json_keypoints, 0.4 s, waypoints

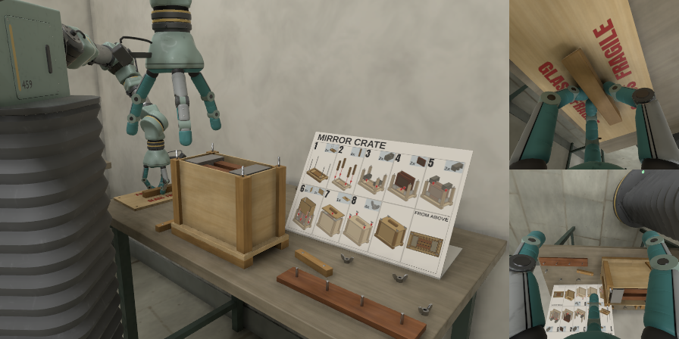R 455 -219 1159, 0 0 -100, -34 94 0, 142, tips 0 -82 146, 71 41 147, -71 41 147. L 207 485 824, 0 -1 -100, 72 -69 0, 19, tips 0 23 147, 9 -11 143, -10 -11 142. Base. Camera 603 -849 1261, -4 96 -26, 100 4 -1
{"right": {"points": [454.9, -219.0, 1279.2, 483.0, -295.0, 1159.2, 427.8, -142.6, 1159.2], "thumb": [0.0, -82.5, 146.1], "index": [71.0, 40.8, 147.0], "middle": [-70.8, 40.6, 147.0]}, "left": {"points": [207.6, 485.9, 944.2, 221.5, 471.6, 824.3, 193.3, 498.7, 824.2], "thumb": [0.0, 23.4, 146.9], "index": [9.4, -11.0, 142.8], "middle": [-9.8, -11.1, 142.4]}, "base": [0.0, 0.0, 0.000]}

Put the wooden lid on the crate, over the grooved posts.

{"right": {"points": [454.8, -218.9, 1279.3, 482.7, -294.6, 1159.3, 427.8, -142.9, 1159.3], "thumb": [0.0, -82.4, 146.1], "index": [71.4, 40.8, 147.3], "middle": [-71.2, 40.7, 146.9]}, "left": {"points": [227.0, 462.2, 1006.4, 235.2, 453.6, 886.4, 218.5, 469.6, 886.4], "thumb": [0.0, 4.4, 138.9], "index": [0.5, 0.3, 136.6], "middle": [-1.6, -0.8, 137.0]}, "base": [-0.4, 0.3, 0.000]}
